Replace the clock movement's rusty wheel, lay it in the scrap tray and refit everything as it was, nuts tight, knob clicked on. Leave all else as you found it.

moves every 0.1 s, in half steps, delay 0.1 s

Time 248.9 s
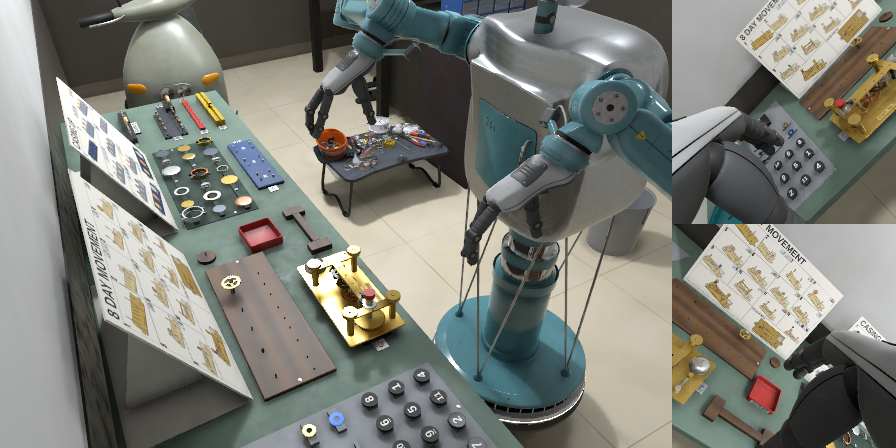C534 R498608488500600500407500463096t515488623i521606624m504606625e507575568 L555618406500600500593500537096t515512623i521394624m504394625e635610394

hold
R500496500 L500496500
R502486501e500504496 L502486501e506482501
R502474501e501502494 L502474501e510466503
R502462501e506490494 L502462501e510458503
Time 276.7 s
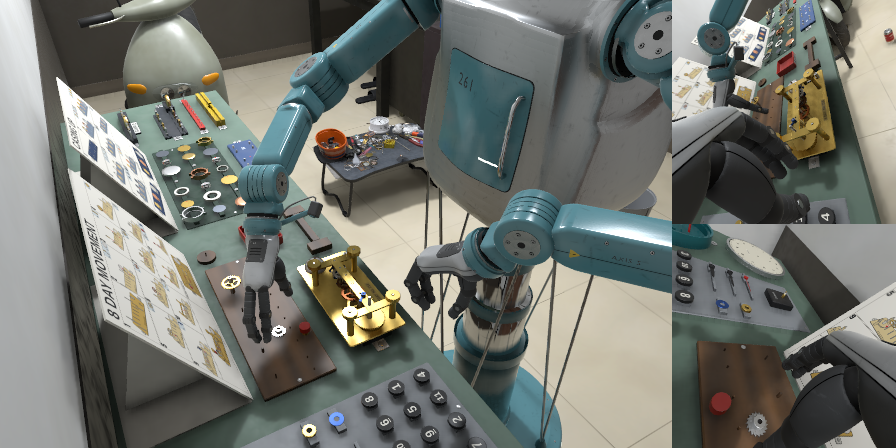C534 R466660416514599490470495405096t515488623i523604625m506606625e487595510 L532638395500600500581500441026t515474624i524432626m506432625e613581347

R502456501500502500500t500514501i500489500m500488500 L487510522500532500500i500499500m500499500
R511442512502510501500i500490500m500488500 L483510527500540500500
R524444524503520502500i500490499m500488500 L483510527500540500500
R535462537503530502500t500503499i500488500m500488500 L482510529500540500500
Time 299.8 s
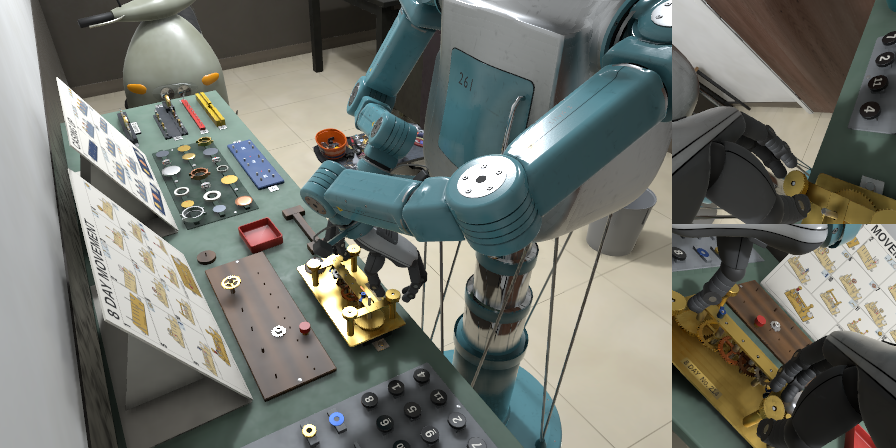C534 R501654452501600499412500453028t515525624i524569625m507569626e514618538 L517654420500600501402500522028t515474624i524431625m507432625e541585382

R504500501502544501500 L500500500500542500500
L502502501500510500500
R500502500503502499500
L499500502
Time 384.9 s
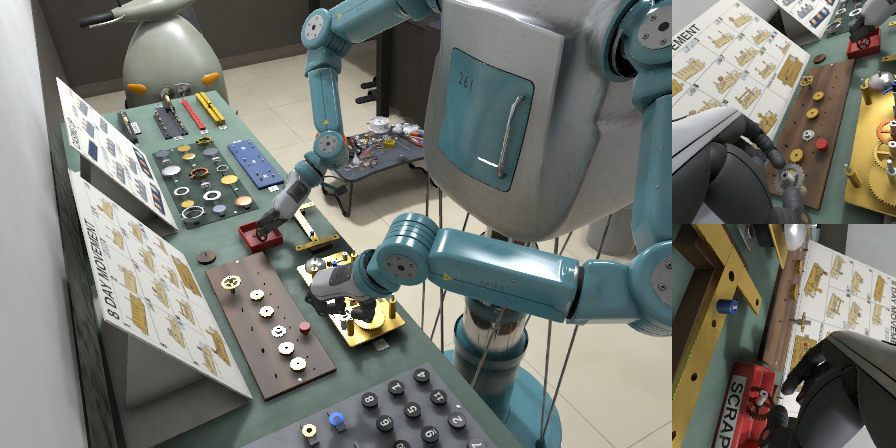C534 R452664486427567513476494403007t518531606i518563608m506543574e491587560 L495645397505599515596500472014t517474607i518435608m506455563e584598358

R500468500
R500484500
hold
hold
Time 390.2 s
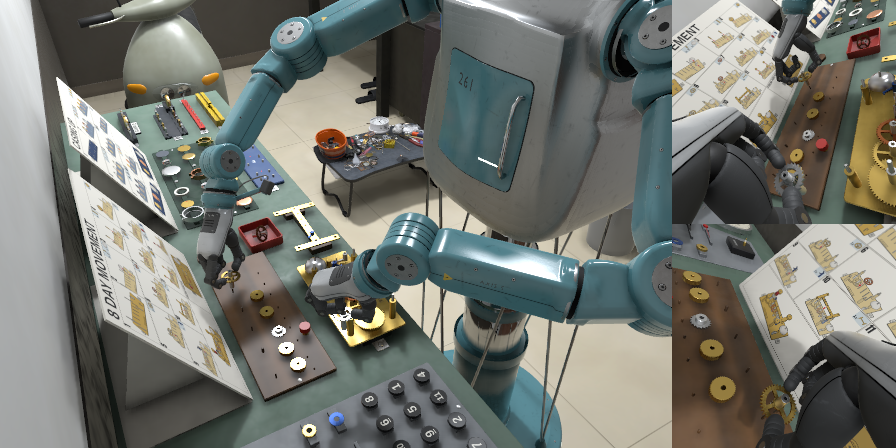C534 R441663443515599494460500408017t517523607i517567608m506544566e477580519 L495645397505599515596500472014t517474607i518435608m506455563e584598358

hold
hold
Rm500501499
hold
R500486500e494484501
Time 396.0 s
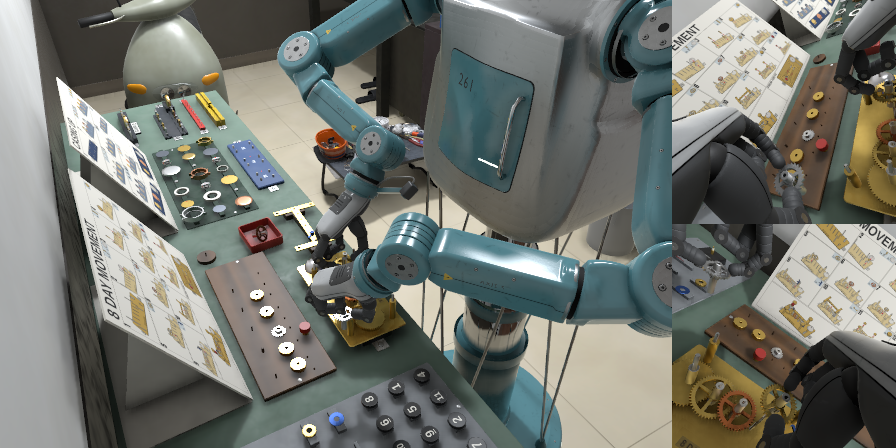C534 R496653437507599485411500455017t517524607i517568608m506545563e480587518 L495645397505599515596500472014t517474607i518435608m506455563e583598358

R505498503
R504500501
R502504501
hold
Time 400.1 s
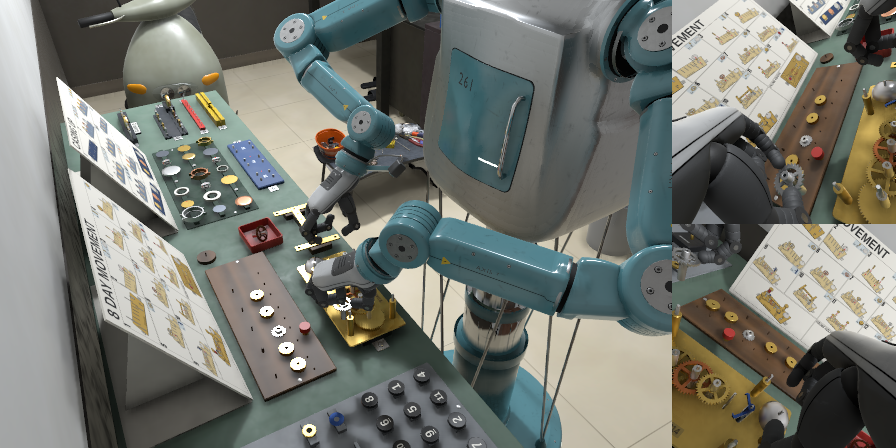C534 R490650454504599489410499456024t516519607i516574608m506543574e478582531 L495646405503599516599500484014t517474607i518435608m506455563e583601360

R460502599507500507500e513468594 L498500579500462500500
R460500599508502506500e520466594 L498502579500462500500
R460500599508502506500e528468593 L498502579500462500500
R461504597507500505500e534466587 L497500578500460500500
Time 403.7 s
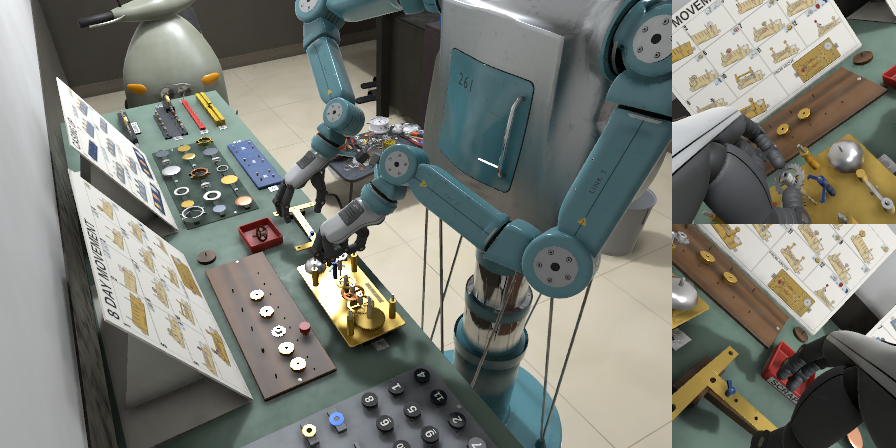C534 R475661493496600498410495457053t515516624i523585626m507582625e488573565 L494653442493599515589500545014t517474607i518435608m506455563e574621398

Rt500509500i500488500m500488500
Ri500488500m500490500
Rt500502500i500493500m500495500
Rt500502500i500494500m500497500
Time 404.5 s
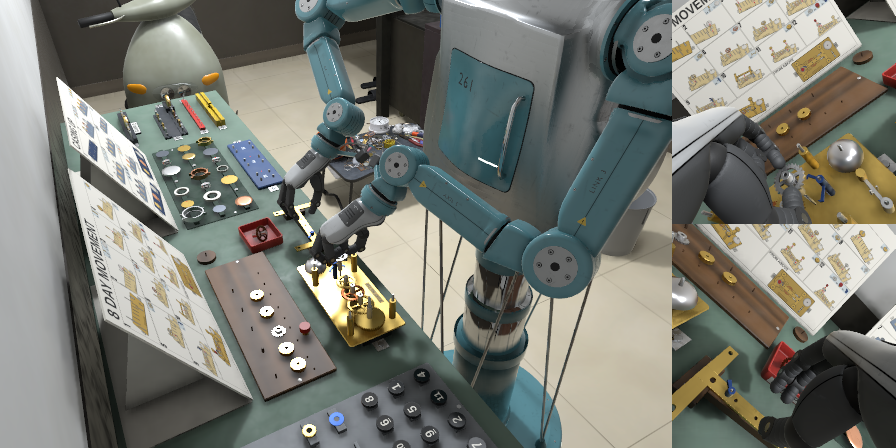C534 R474661493496600498410495457025t515527624i523567625m507567625e488573565 L494654442492599515589500545014t517474607i518435608m506455563e574621398

Rt500500501i500499500m500499500 L500530500
Rt500499500 L500532500
L500532500
Rm500501500 L499524502
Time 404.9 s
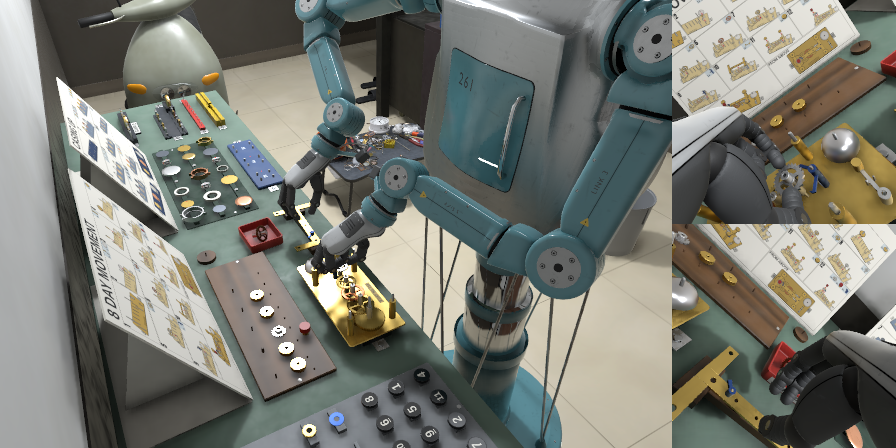C534 R475661493496600498410495457022t515528624i524566625m507565625e488573565 L494660442493599515589500545014t517474607i518435608m506455563e575621398

Rt500499500 L499518502
hold
L499504502
hold
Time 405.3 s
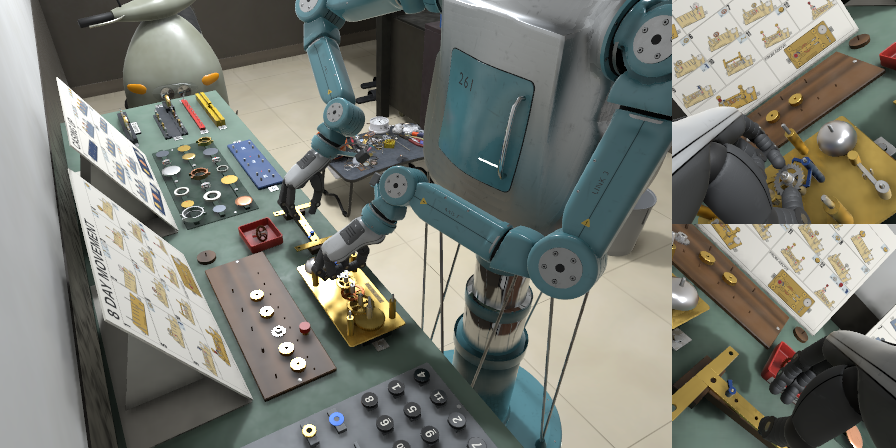C534 R475661493496600498410495457024t515527624i524566625m507566625e488573565 L494663442492599515589500545014t517474607i518435608m506455563e576622398

hold
Lt500499499i501503498
Lt500499500i500501500
Lt500501500i500499500
Lt500502500i500498500
Lt500503500i500497500
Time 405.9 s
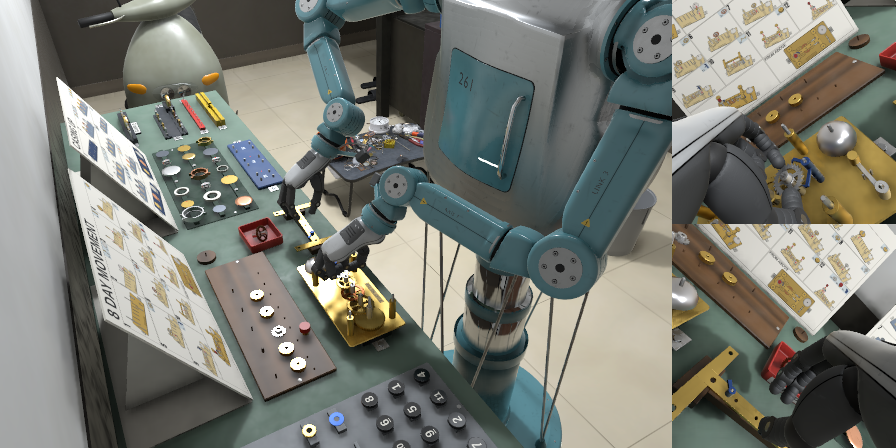C534 R475661493496600498410495457024t515527624i524566625m507566625e488573565 L494663442492599515589500545014t516474607i518434608m506455563e576622398

Lt500504500i500497500
Lt500504500i499494500m500501504
Lm500500506
Li499497500m500500506
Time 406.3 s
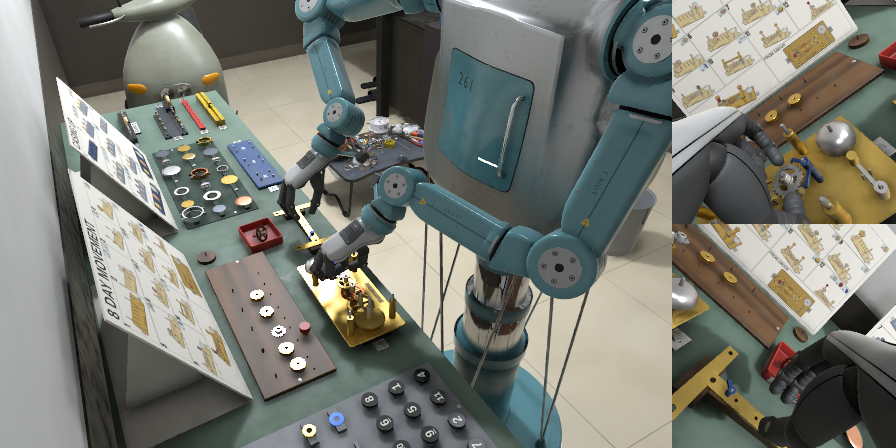C534 R475661493496600498410495457024t515527624i524566625m507566625e488573565 L494663442493599515589500545021t517478607i517429608m506456565e576622398

Lm500500506
Lm500501505
Lm500501504
hold
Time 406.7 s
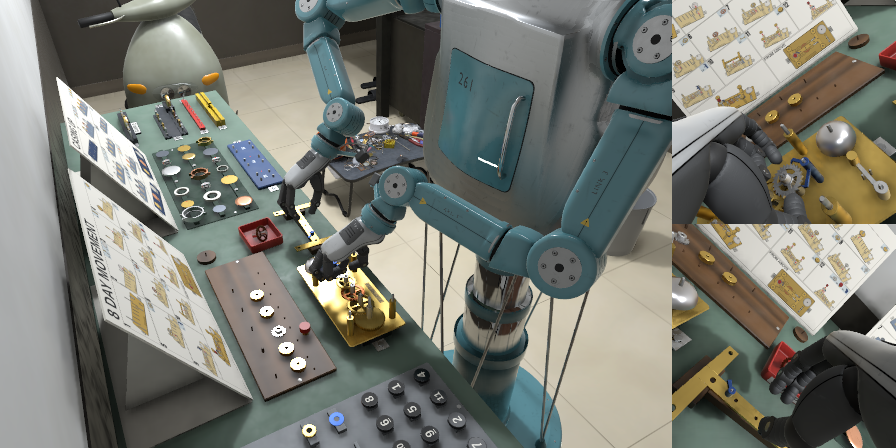C534 R475661493496600498410495457024t515527624i524566625m507566625e488573565 L494663442493599515589500545023t517479607i517427608m506456572e576622398

hold
L500486500
L500470500
L500460500
L501452498
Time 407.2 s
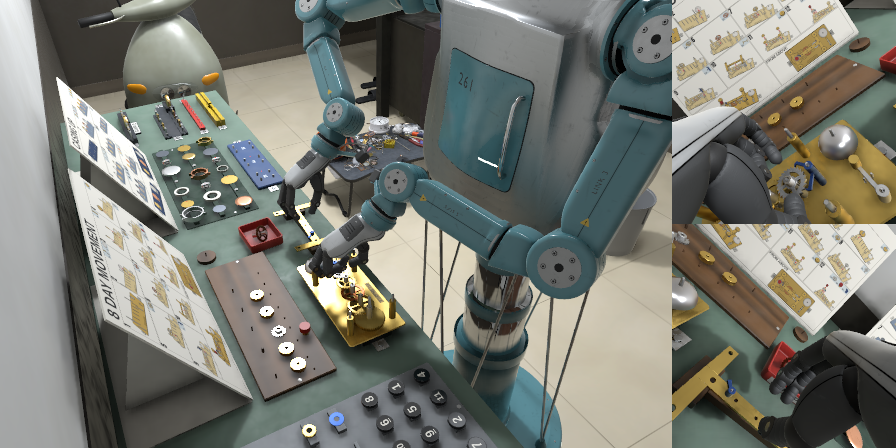C534 R475661493496600498410495457024t515527624i524566625m507566625e488573565 L494660442493599515589500545023t517479607i517427608m506457574e576621398

L505438489498508499500e486488478
L514430476497516498500e488484458
L524448458497526498500
L531474448497534498500
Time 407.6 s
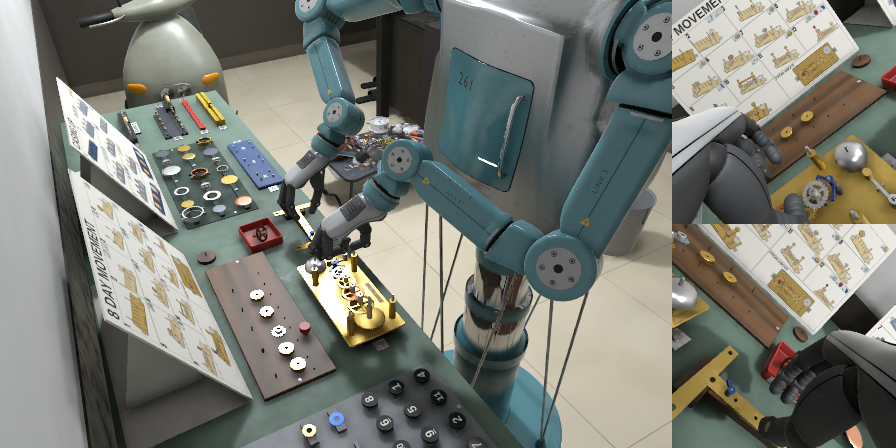C534 R474661493496600498410495457024t515527624i524566625m507566625e488573565 L495648440494599514592500540023t517479607i517427608m506457574e573619394

L534490444496538499500
L536494442494538498500
L536496442494538498500
R500504500 L536496442496538499500
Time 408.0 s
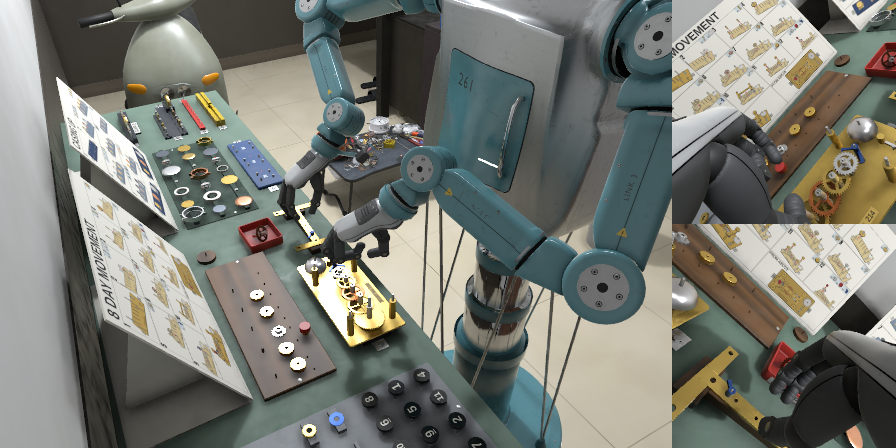C534 R475661493496600498410495457024t515527624i524566625m507566625e488573565 L503644428498599512599500515023t517479607i517427608m506457574e581615377

R502520501500502500500 L537496440496538499500
R503536499500506500500 L537496440496540499500
R503536499 L536494442496540499500
R500526500 L536494442496538499500
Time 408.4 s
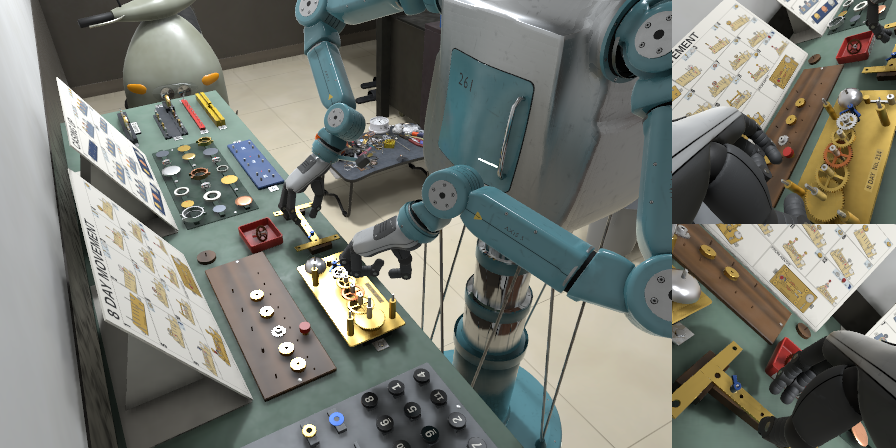C534 R475665494496600498409495458024t515527624i524566625m507566625e488576564 L511643415501600508599500486023t517479607i517427608m506457574e590605362

R499516502 L536496442494538501500
R500512500e495504489 L536498442496538502500
R501508498 L536496442496538502500
L536496442496538502500
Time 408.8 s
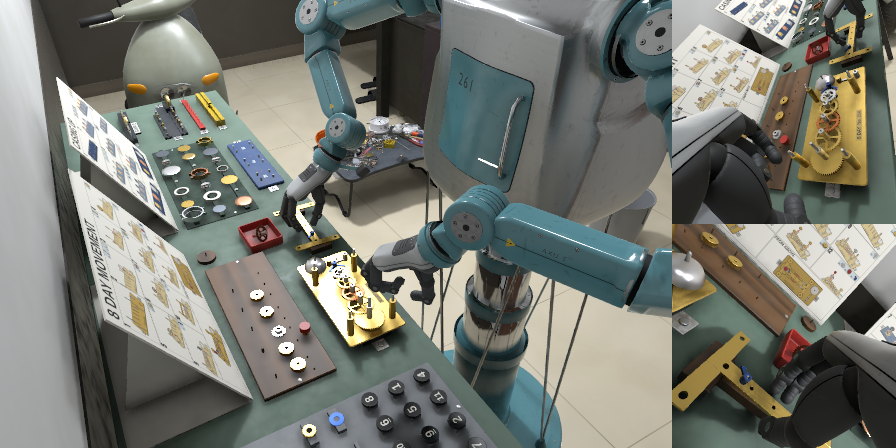C534 R475670494496600498409495459024t515527624i524566625m507566625e488578562 L518642403502600504591500459023t517479607i517427608m506457574e600592351

L536496445496538502500
L534496448496534502500
L520496468497522501500
hold
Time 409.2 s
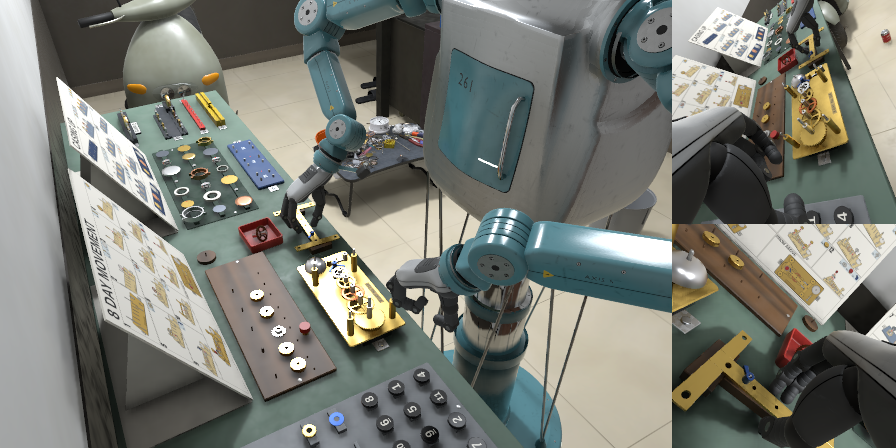C534 R475670493496600498409495459024t515527624i524566625m507566625e487578561 L525641391500600501577500436023t517479607i517427608m506457574e607581346

L500500500500502500500
hold
hold
Rt500505500i500495500m500495500
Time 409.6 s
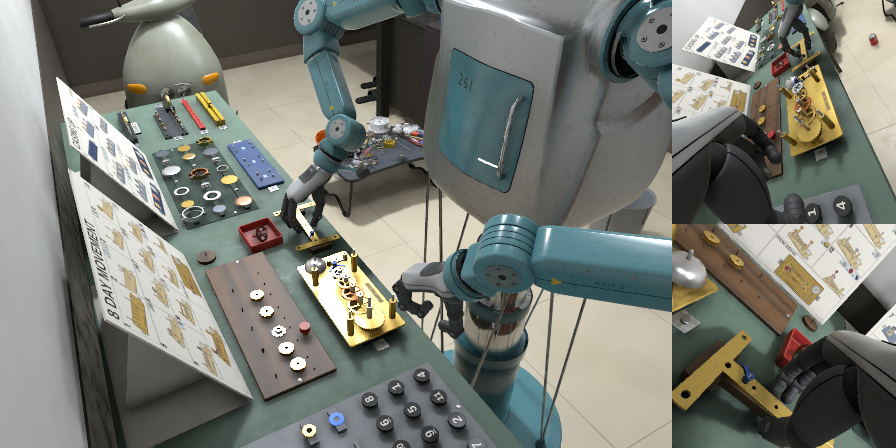C534 R475670493496600498409495459024t515527624i524566625m507566625e487578561 L526641389500600500574500433023t517479607i517427608m506457574e608580345

R500500500500498500500
Ri500495500m500495500
R499500502500502500500t500504500i500496500m500496500
Rt500502499i500499499m500499499
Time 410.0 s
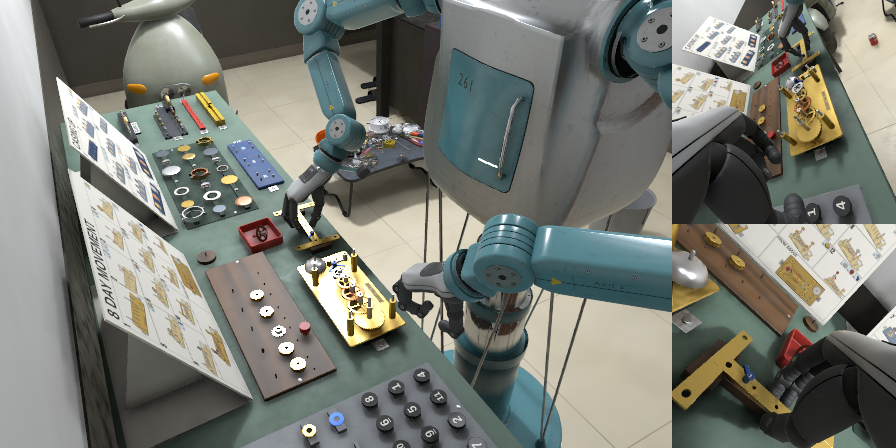C534 R475670493496600498409495458015t515531624i524561626m507561625e487578561 L526641389500600500574500433023t517479607i517427608m506457574e608580345

R500500500t500506498i500497499m500498499
Rt501507498
Rt501508498i499496499m500497499
hold
Rt500507498m499496499
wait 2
Rm500497499
hold
R500496500
R500494500
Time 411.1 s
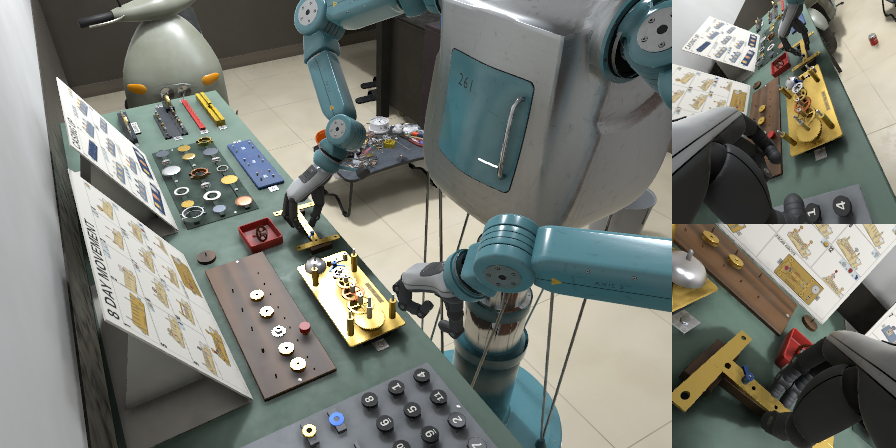C534 R475670493496600498409495459012t515533624i523560625m506560625e487578561 L526641389500600500574500433023t517479607i517427608m506457574e608580345

R500490500
R500486500
R500482500
R500480500
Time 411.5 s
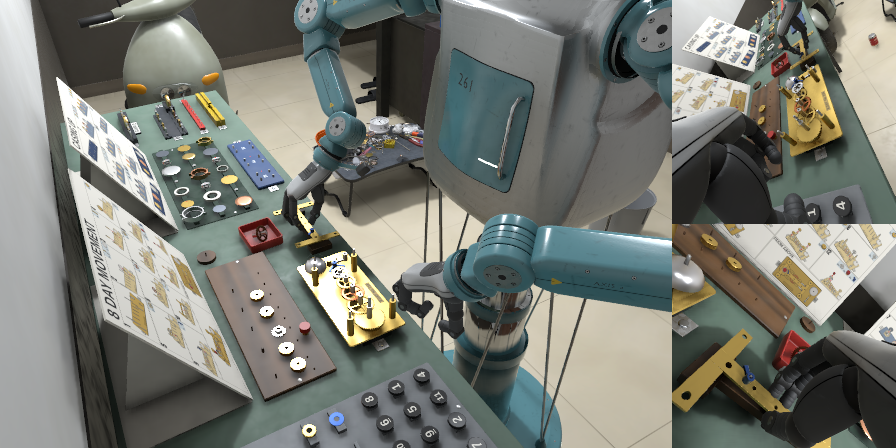C534 R475668494496600498409495459012t515533624i523560625m506560625e487577562 L526641389500600500574500433023t517479607i517427608m506457574e608580345

R500486500
R500494500
hold
hold
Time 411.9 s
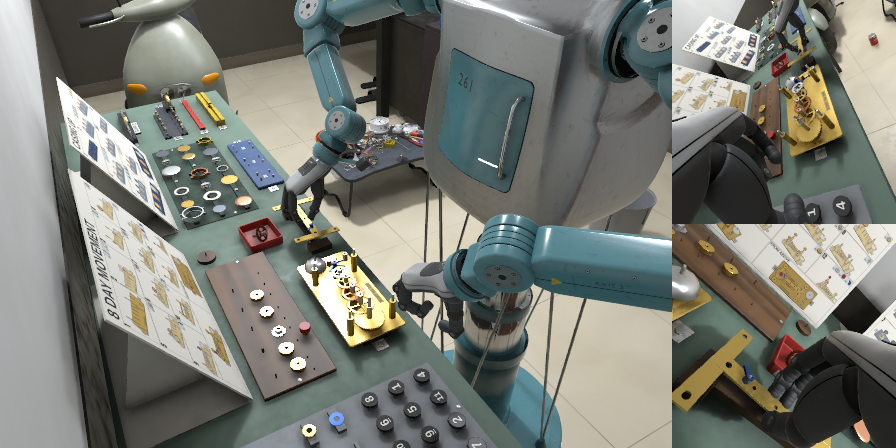C534 R475665494496600498409495459012t515533624i523560625m506560625e488576563 L526641389500600500574500433023t517479607i517427608m506457574e608580345

R500474500
R501446498
R505424486e498466510
R512420469e488470496
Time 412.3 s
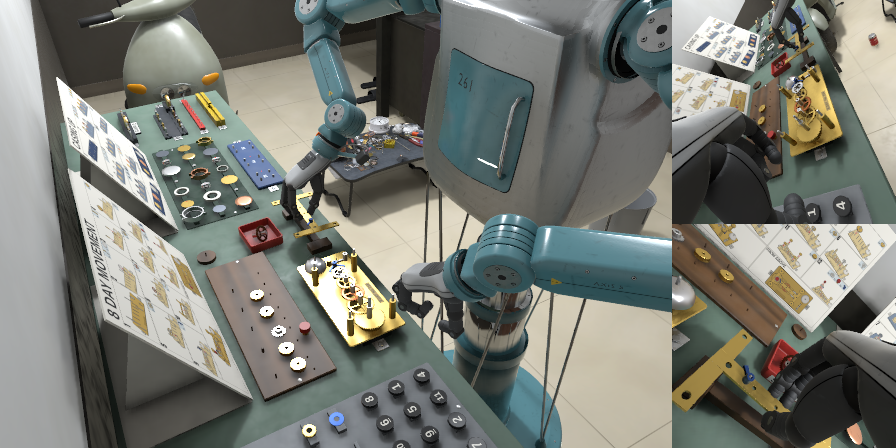C534 R475660493496600498409495459012t515533624i523560625m506560625e488573565 L526641389500600500574500433023t517479607i517427608m506457574e608580345

R525444439e472498456
R536476413500498500500e460526414
R541494399e459538391
R540498396500498500500e468540385
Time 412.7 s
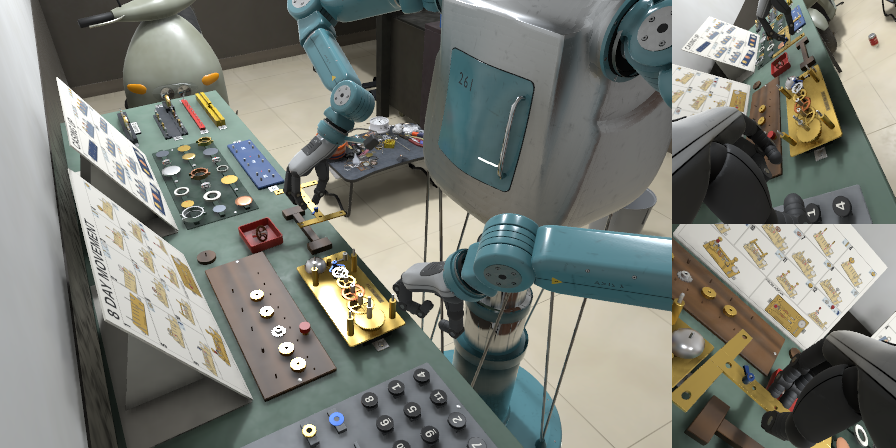C534 R480648482496600498409495459012t515533624i523560625m506560625e483572557 L526641389500600500574500433023t517479607i517427608m506457574e608580346

R542500398e481540384
R542500398500498500500e491536384
R542498398e501532386
R542498398500498500500e509528389
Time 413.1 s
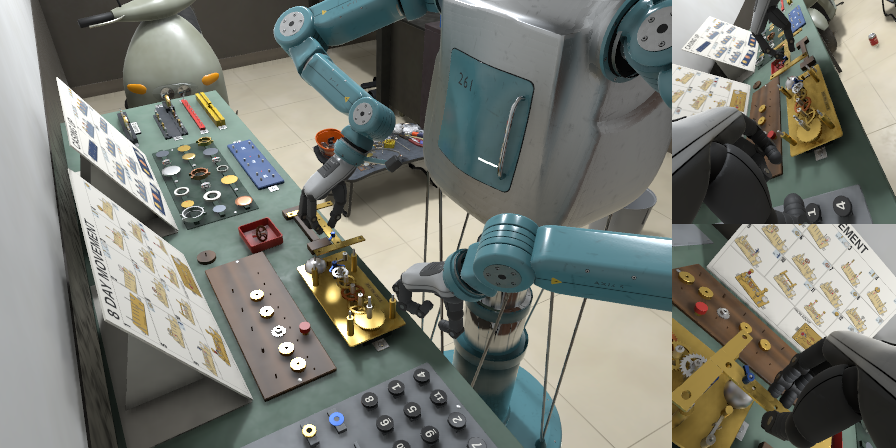C534 R488648460496600498409495458012t515533624i523560625m506560625e478581533 L526641389500600500574500433023t517479607i517427608m506457574e608580345

R541500399e517524395
R539500405500498500500e521520403
R532502422e522514423
R524506444
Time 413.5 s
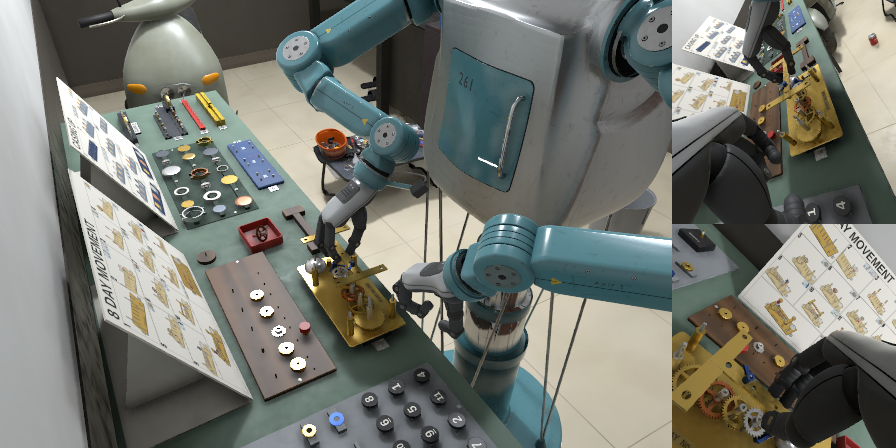C534 R497648439496600498410495457012t515533624i523560625m506560625e481586510 L526641389500600500574500433023t517479607i517427608m506457574e608580346

R512508469497498501500
R504510491
R499508502
R499504502500500500500
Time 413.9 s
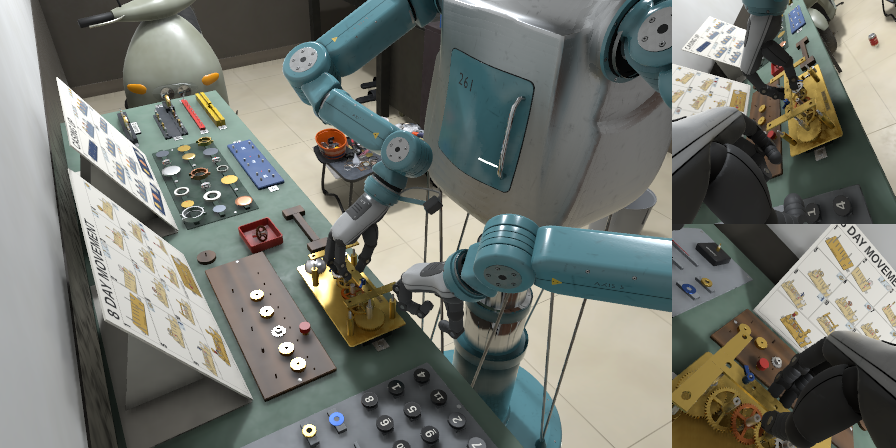C534 R500650431496600498410495456012t515533624i523560625m506560625e484588502 L526641389500600500574500433023t517479607i517427608m506457574e608580345

R500500500
hold
hold
R500504500
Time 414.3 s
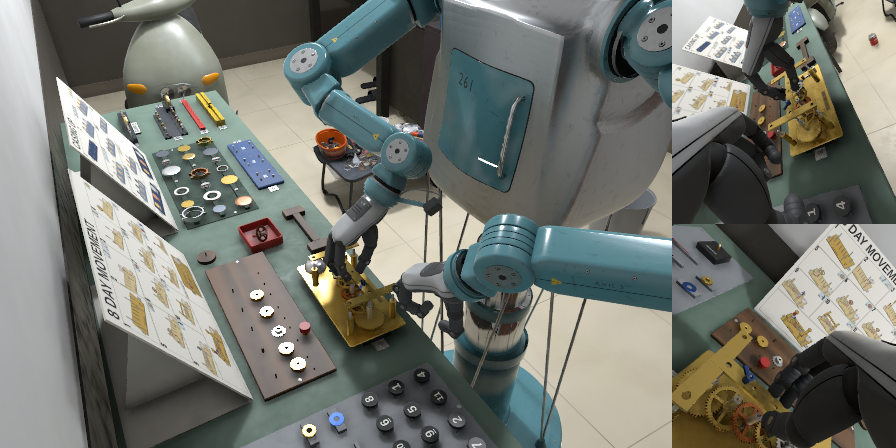C534 R500651431496600498410495456012t515533624i523560625m506560625e484588503 L526641389500600500574500433023t517479607i517427608m506457574e608580346

R498508499
R500510500
R500508500
R500506500
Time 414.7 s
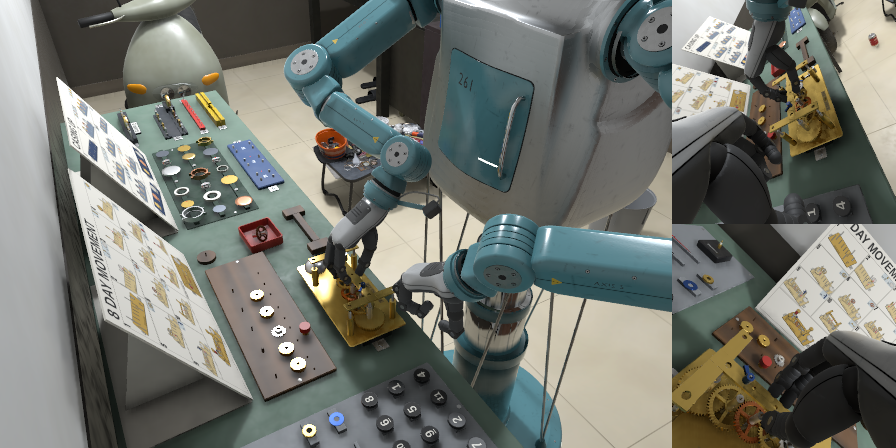C534 R500652431496600498410495456012t515533624i523560625m506560625e484589503 L526641389500600500574500433023t517479607i517427608m506457574e608580346

hold
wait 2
R500502500
R502504501
R502506501
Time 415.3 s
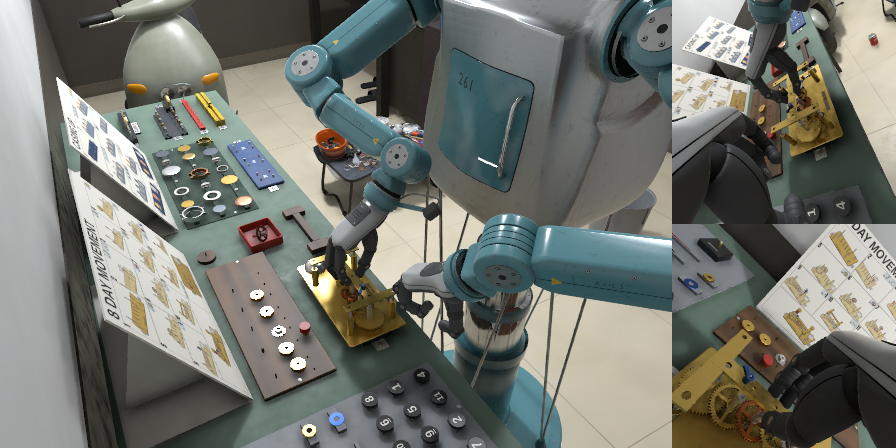C534 R500653431496600498410495456012t515533624i523560625m506560625e485589503 L526641389500600500574500433023t517479607i517427608m506457574e608580346

R500506500
R500508500
R500512500
R500514500m500496498
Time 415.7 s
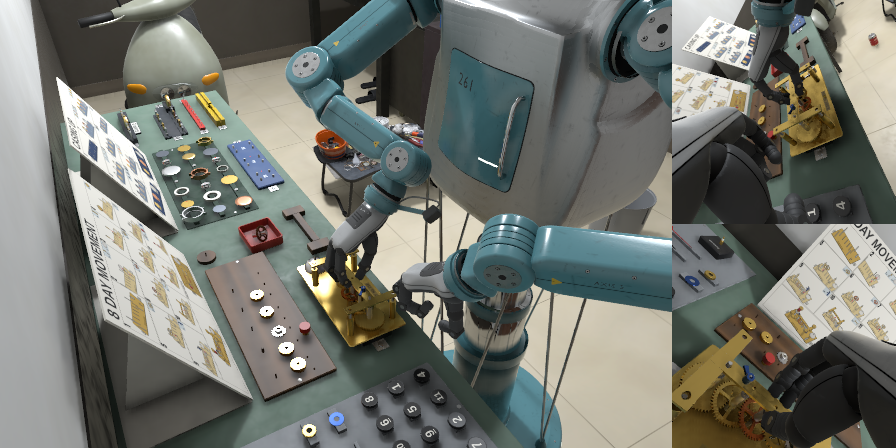C534 R500655431496600498410495456012t515533624i523560625m506560625e485590503 L526641389500600500574500433023t517479607i517427608m506457574e608580346

R500512500
R500508500
hold
hold
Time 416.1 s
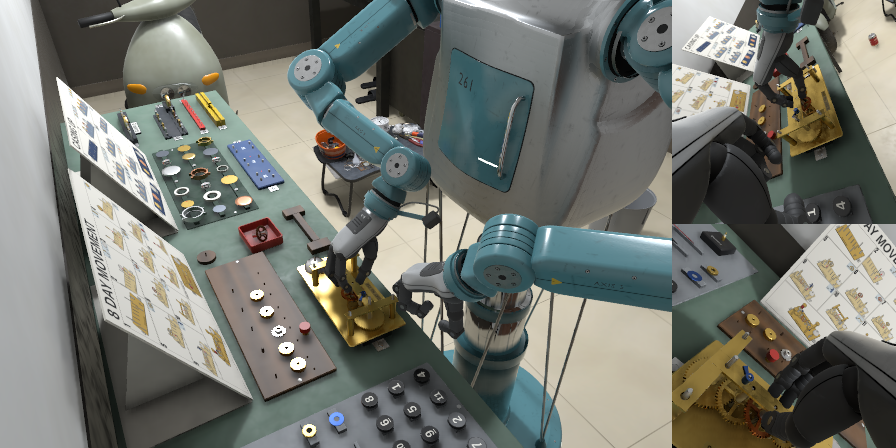C534 R500657431496600498410495456012t515533624i523560625m506560625e486592503 L526641389500600500574500433023t517479607i517427608m506457574e608580346

hold
R500498500 Lt500500501i500499502m500500501
Lt501504508i500492510m499499512
Lt501515515i501480516m499490532
Lt502526515i505472513m499462547
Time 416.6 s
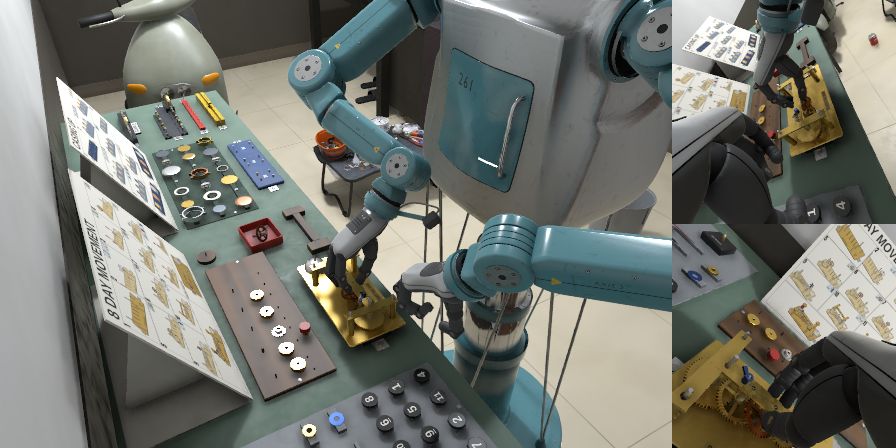C534 R500657431496600498410495456012t515533624i523560625m507560625e486592503 L526641389500600500574500433027t517482612i516422615m506457581e608580346

Lt499528508i507477506m501440538
Li505491501m501454519
Lt497508499i503496499m501471502
Lt498503499m501488499
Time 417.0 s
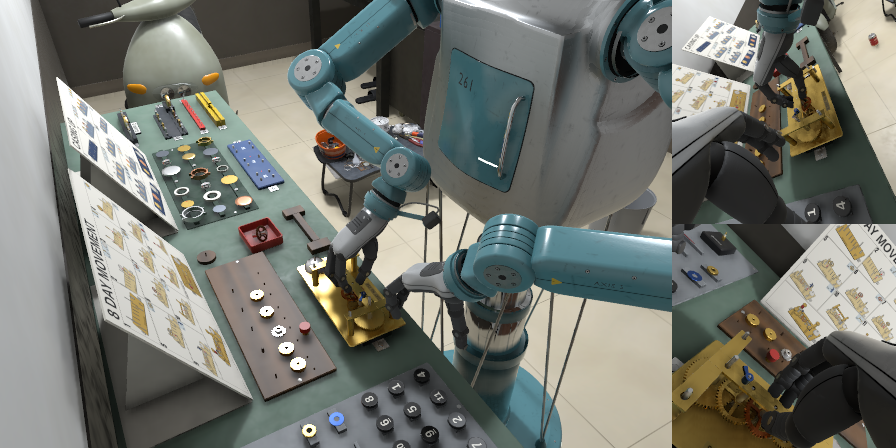C534 R500657431496600498410495456012t515533624i523560625m507560625e486592503 L526641389500600500574500433096t517511623i522397625m506403626e608580346

hold
Lt500501500i501499500
hold
hold
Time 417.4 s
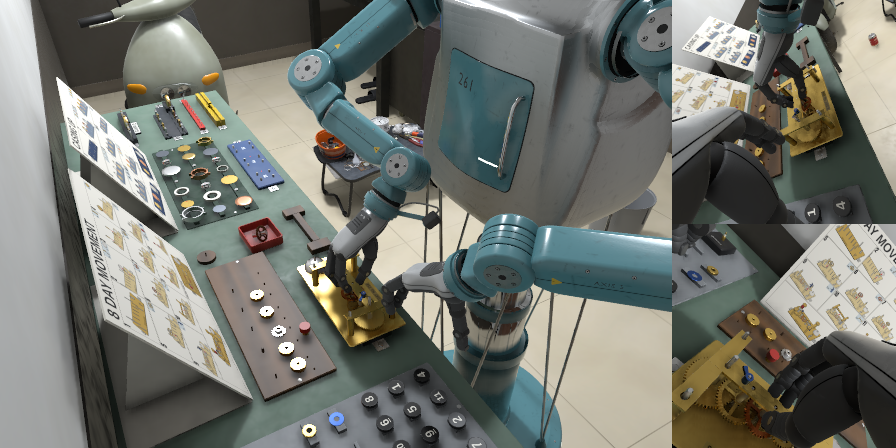C534 R500657431496600498410495456012t515533624i523560625m507560625e486592503 L526641389500600500574500433096t515513623i524394624m507394625e608580346

Rt501506498i500497499
Rt500503499i500499499m500499499
Rt500499500i500501500m500501500
hold
Rt500498500i500502500m500502500
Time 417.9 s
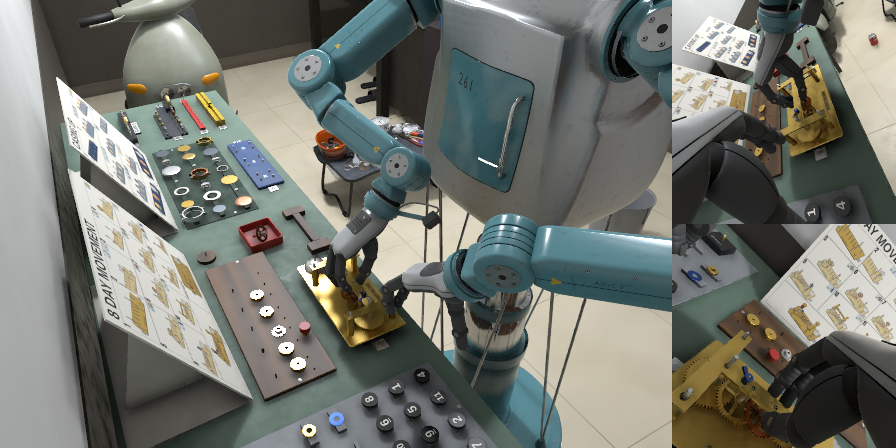C534 R500657431496600498410495456013t515532624i524561625m507561625e486592503 L526641389500600500574500433096t515512623i524394624m507394625e608580346

Rt500498500i500502500m500502500
Rt500496500i500504500m500504500
Rt500495500i500507500m500507500
Rt500495500
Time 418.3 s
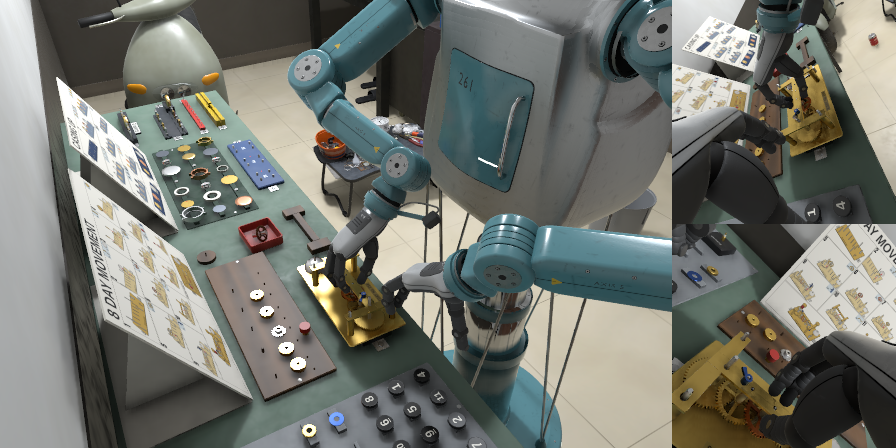C534 R500657431496600498410495456020t515529624i523564625m507564625e486592503 L526641389500600500574500433096t515512623i524394624m507394625e608580346

hold
hold
R500496500
R500488500
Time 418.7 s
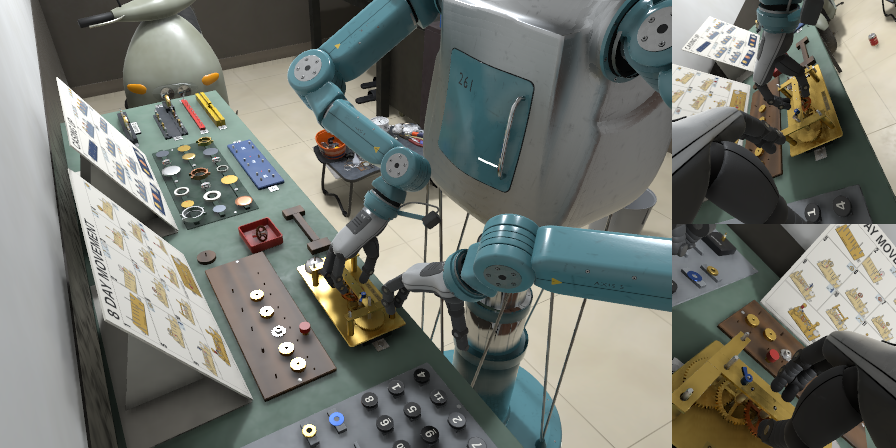C534 R500657431496600498410495456029t515525624i524569625m507569625e486592503 L526641389500600500574500433096t515512623i524394624m507394625e608580346

R500480500e492486497
R500476500e491482496
R500470500
R500464500
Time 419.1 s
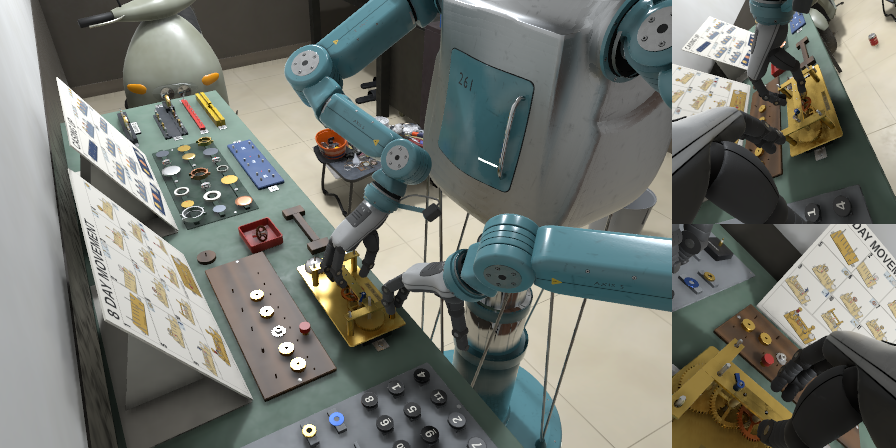C534 R500653431495600498410495456029t515525624i524569625m507569625e485589502 L526641389500600500574500433096t515512623i524394624m507394625e608580346

R500474500
R501488498
hold
R500500500
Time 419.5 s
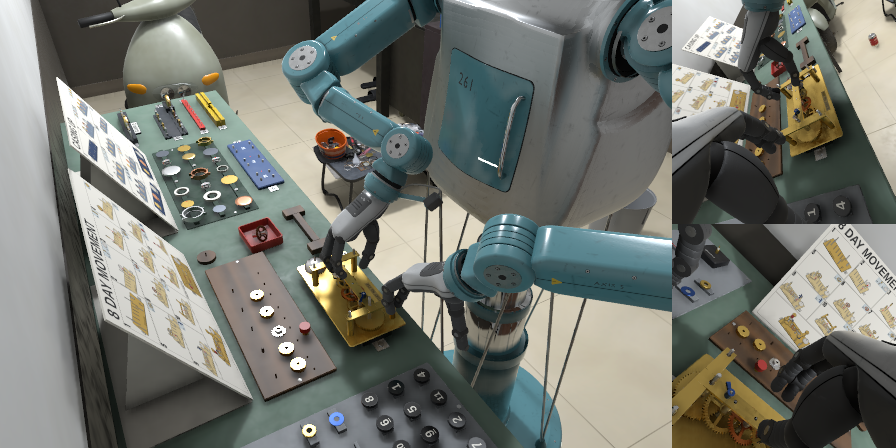C534 R500648431496600498410495456029t515525624i524569625m507569625e484587502 L526641389500600500574500433096t515512623i524394624m507394625e608580346

hold
R492500502500498500500t501498500i500502500m500502500 L492502502t500496501i500507501m500504500
R469500506501490498500 L467506509500494500500t500491501i500513501m500510500
R444500510501480498500 L438510515500488500500t500489501i500515501m500513500
R420500513501474498500e466458559 L412510522500484500500t500487500i500512500m500513500e423540520
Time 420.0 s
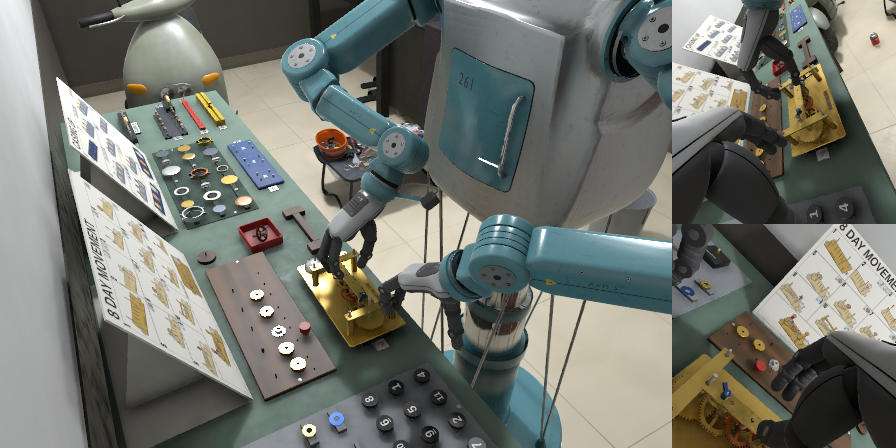C534 R498648431496600498412495453032t515524624i524570625m507570625e482586504 L524642390500600500575500434094t515508624i524401625m507398625e606582346

R406500515501468498500e468452563 L400512525500482500500t500488500i500512500m500512500e411540526
R403500518502466497500e473452564 L395512525500480500500t500487500i500512500m500512500
R403500518502466497500e480456557 L395514525500480500500t500486500i500512500m500512500
R404500516499466497500e485456543 L395512525499482502500t500488500i500512500m500512500
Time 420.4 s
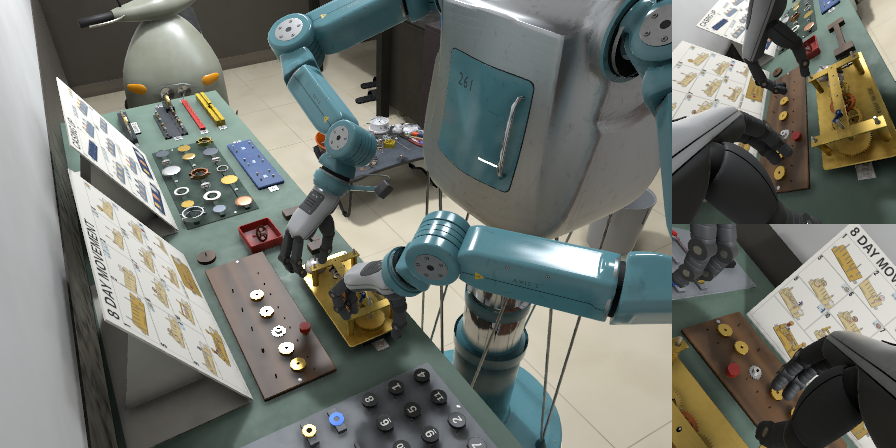C534 R479649435498600499424498435033t515523624i524571625m507571625e476577517 L503644395501600501583500444063t515493624i524417625m507414625e588591352

R405500514499466497500 L397514526499482502500t500489500i500505500m500511500
R410506513502466497500 L397516526499480502500t500492500i500505500m500505500
R423518512501466498500 L404524523499480502500t500498500i500502500m500504500
R448542508500468500500 L425550516499478502500t500501500i500501500m499500500
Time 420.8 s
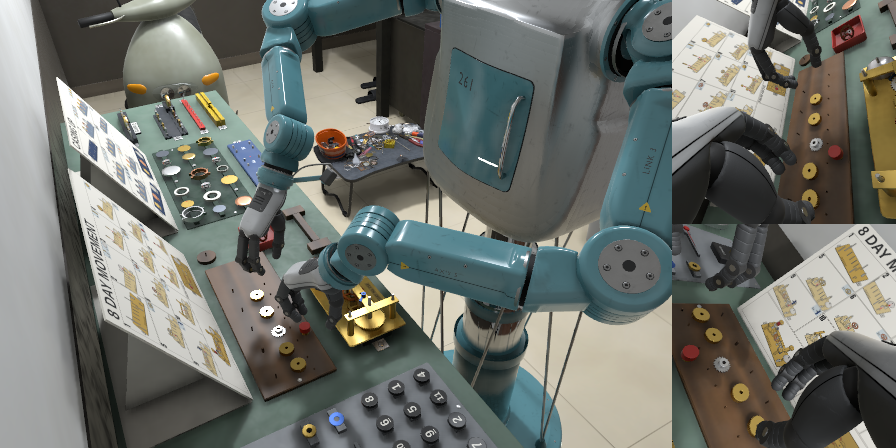C534 R459649438500600500442500418033t515523624i524571625m507571625e473568523 L481647400501600501590500456037t515479624i524427625m507427625e569596362

R473562503500470500500 L454572510499478502500t500498500i500503500m500503500
R493562500500474500500 L481574504499484502500t500498500i500501500m500501500
R498548499499482502500 L496558499499490502500t500496500i500502500m500502500
R501526498499490502500 L501532498499494502500t500499500i500499500m500500501
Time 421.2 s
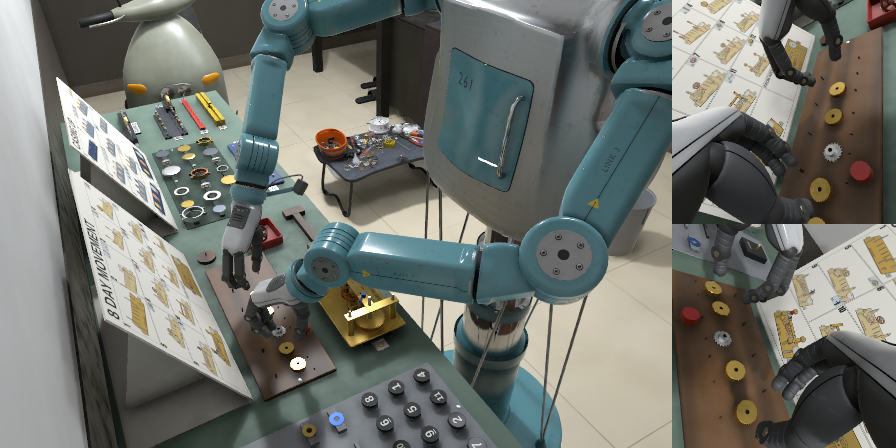C534 R452660439501600500461500408033t515523624i524571625m507571625e474568518 L470660403501600500595499469033t515478624i524430625m506429625e560600373

Lm500500501
Lm500499500
Lm500500499
hold
